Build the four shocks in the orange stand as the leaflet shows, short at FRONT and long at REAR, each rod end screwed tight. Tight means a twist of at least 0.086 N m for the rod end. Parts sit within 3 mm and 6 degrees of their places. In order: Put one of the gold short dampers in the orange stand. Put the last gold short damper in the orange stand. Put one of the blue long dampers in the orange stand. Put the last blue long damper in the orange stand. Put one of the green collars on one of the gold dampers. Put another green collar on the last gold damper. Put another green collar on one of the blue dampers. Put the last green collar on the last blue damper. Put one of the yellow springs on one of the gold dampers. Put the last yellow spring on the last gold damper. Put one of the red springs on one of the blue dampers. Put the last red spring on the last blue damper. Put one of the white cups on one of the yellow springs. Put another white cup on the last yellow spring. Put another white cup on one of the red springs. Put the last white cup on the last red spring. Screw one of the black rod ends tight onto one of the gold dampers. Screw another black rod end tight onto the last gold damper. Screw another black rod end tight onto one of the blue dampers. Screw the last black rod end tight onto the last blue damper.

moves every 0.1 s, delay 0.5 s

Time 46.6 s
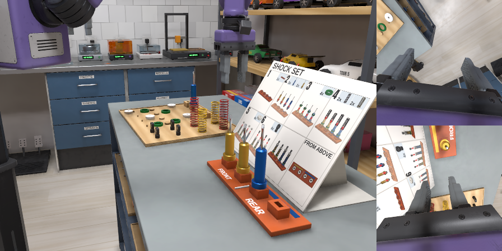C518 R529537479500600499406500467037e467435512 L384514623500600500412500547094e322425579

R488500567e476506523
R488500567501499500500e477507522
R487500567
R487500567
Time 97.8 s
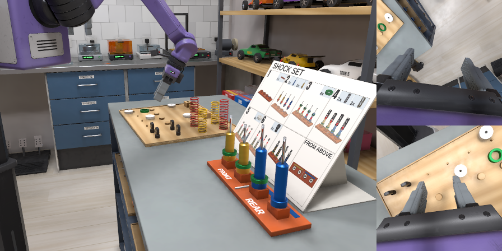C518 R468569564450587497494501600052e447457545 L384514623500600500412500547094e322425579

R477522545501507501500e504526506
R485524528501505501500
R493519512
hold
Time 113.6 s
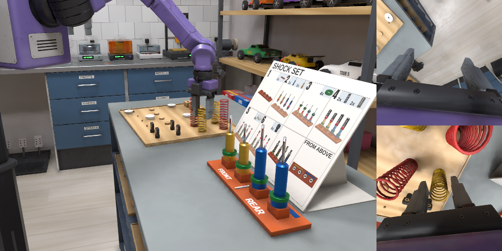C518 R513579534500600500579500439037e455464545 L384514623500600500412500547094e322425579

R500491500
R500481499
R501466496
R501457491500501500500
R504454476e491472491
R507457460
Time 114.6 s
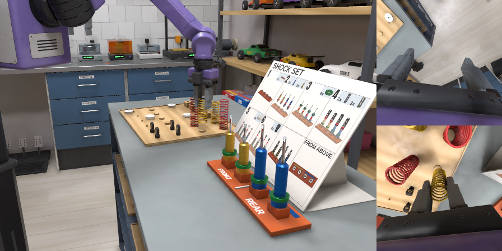C518 R513565531500600501579500439031e451455542 L384514623500600500412500547094e322425579

R512470437500502500500
R512470438
R512470438499502500500
R512470438e520491474
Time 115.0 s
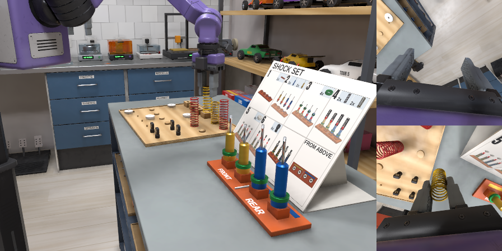C518 R517553512500600500578500437031e455447536 L384514623500600500412500547094e322425579

R512470438499502500500e520493472
R512472438500502500500e521494471
R512481440
R510494445500502500500
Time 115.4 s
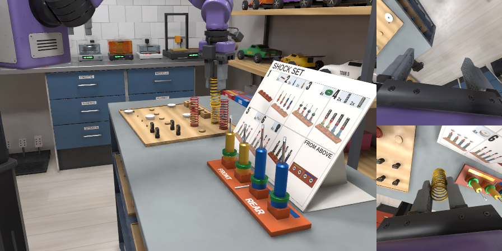C518 R522543490500600501577500436031e462442527 L384514623500600500412500547094e322425579

R508510462
R504520480
R502518494
hold
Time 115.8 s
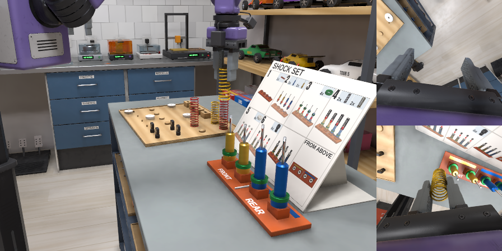C518 R526533469500600501575501434031e469440517 L384514623500600500412500547094e322425579

hold
hold
hold
R500510500
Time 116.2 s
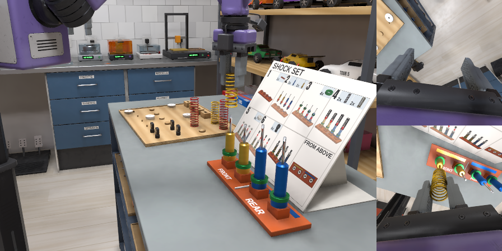C518 R528538458499600501574501433031e476442510 L384514623500600500412500547094e322425579

R500521501
R500534501e513516498
R500540500
R500538500
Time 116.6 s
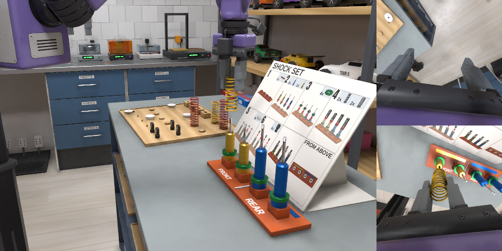C518 R528538459500600500574500433031e476442510 L384514623500600500412500547094e322425579

R500532500
R500532500
R499535500
R499532500
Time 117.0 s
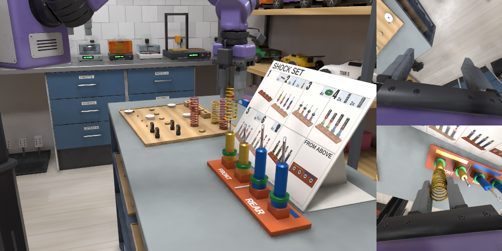C518 R528548459499600500574501433031e480447509 L384514623500600500412500547094e322425579

R499523500
R500512500
hold
hold
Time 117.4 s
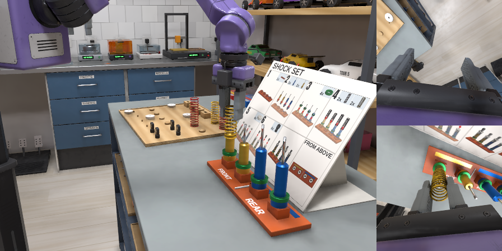C518 R528560459500600500574501433031e484452507 L384514623500600500412500547094e322425579

hold
hold
R500500500500500500514
hold
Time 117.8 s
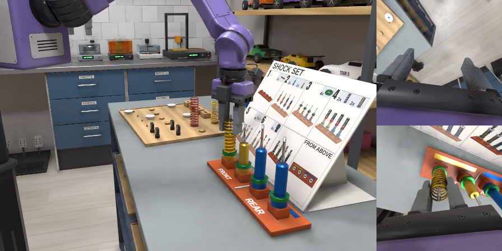C518 R528566459500600500574500433031e486455505 L384514623500600500412500547094e322425579

hold
hold
hold
hold
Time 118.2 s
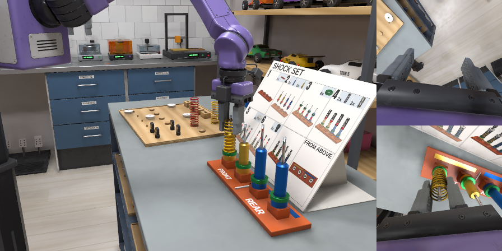C518 R528566459500600500574500433033e486455505 L384514623500600500412500547094e322425579

R500490500e497497506
R500478500
R500460500
R499448503
R499448517500498500500
R499458533500497500500e471480526
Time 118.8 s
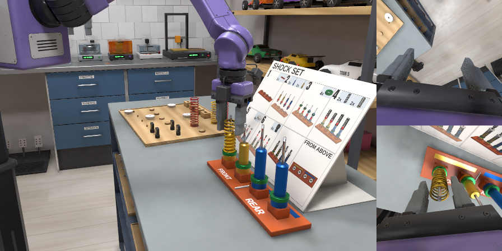C518 R528566459500600500574500433045e486455505 L384514623500600500412500547094e322425579

R499478550500495500500e472490532
R499495560500494501500
R499507565500494501500
R499510566500494501500
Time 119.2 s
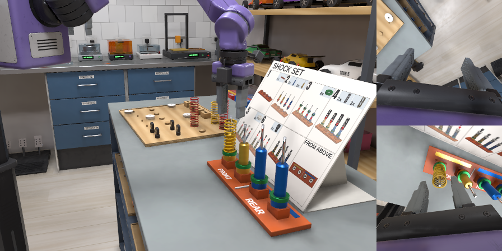C518 R528550460500600500575500433045e480447509 L384514623500600500412500547094e322424579

R499510566500494500500e479506528
R498510566500493500500e479508527
R498510566500493500500e480510525
R498511567501493500500e482510522
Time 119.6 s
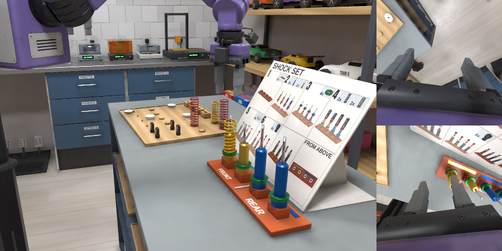C518 R528546479500600500579500438045e471445520 L384514623500600500412500547094e322425579

R499511566501494500500e483511520
R499511566501494500500e485512519
R499510566500494500500e486514518
R498510566500493500500e488515517
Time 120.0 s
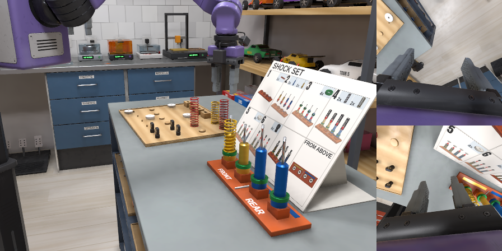C518 R527549502500600499583500445045e463447530 L384514623500600500412500547094e322425579

R498510566500493500500e490517515
R498511565501493500500e493519514
R499516562501494500500
R499522555501495500500
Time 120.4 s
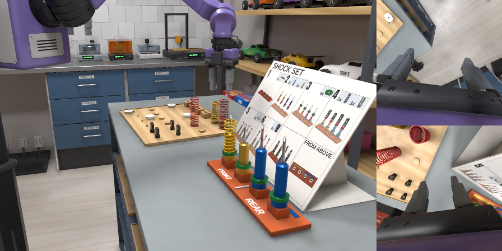C518 R527553525500600500587500451045e458451537 L384514623500600500412500547094e322425579

R500527538
R500527521501498500500
R500519508
R500509502
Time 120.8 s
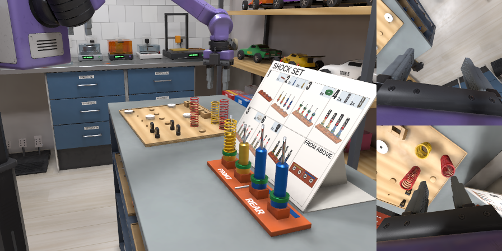C518 R526557548500600499591500458045e455458542 L384514623500600500412500547094e322425579

hold
hold
hold
R500507500
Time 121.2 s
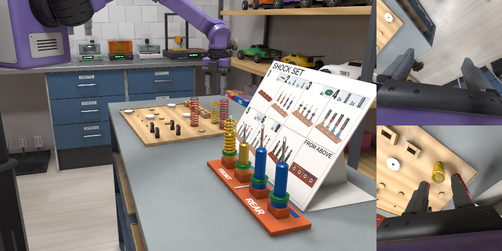C518 R526566558499600500592500461045e457465544 L384514623500600500412500547094e322425579

R500516500
R500526499
R500531499e505522503
R500527499e503520503
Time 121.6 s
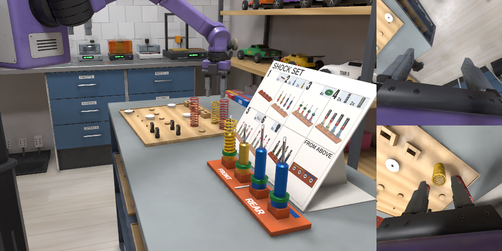C518 R526566558500600500592500461045e457466544 L384514623500600500412500547094e322425579

R500520500e502515502
R500510500e502506500
hold
hold
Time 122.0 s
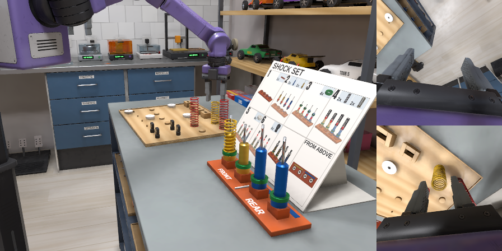C518 R526574558499600500592500461045e459470544 L384514623500600500412500547094e322425579

hold
R500500501500500500460
R500500501500500500460
R500500500500500500460
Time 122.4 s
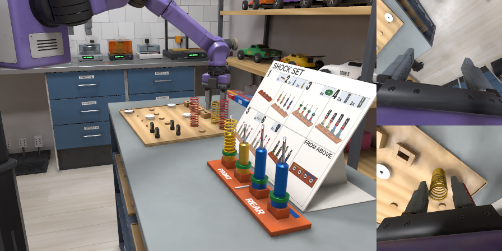C518 R526579558500600500592500461045e460474545 L384514623500600500412500547094e322425579

R499500500500500500490
R500500500500500500490
R500500500500500500490
hold
hold
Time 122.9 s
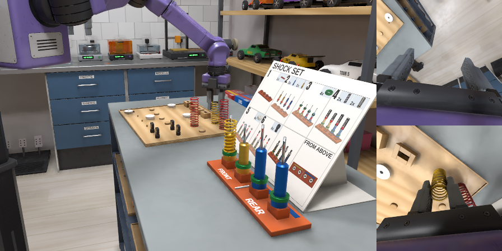C518 R526579558500600500592500461031e460474545 L384514623500600500412500547094e322425579

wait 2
R500491500
R500482500
R500468500
R499458499
R499446499e486468497
R500439497e484466495
